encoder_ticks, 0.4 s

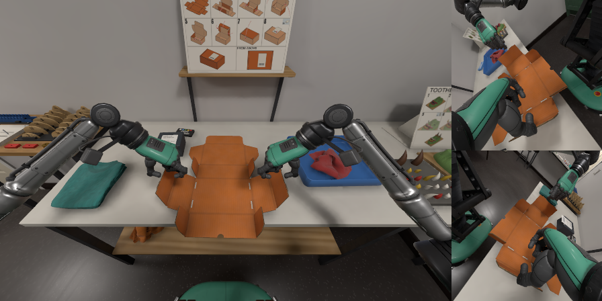R joints 36 43 -23 116 82 -97 -42, 398 -154 163, -1 -9 -100, 1 100 -9, 22, tips 16 21 106, 17 72 107, 7 44 74, -10 40 66, -21 38 59. L joints 40 52 -30 115 90 -90 -45, 401 173 163, 0 8 -100, 0 100 8, 23, tips 17 -20 107, 17 -73 108, 7 -43 74, -10 -40 66, -21 -39 60. Torso joints 276. Base. Head 0 38. Camera 126 0 535, 73 0 -69, 0 -100 0
2457,2534,1783,3371,2982,943,1575,22,16,21,106,17,72,107,7,44,74,-10,40,66,-21,38,59,2505,2643,1711,3356,3070,1027,1541,23,17,-20,107,17,-73,108,7,-43,74,-10,-40,66,-21,-39,60,276,0,0,2048,2048,2483

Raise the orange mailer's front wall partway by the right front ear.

2458,2534,1783,3370,2983,942,1575,23,16,21,106,17,73,107,7,44,74,-10,40,66,-21,38,59,2507,2642,1710,3355,3070,1026,1541,43,18,-5,122,17,-93,124,5,-59,107,-11,-45,93,-20,-39,74,276,0,0,2048,2049,2481
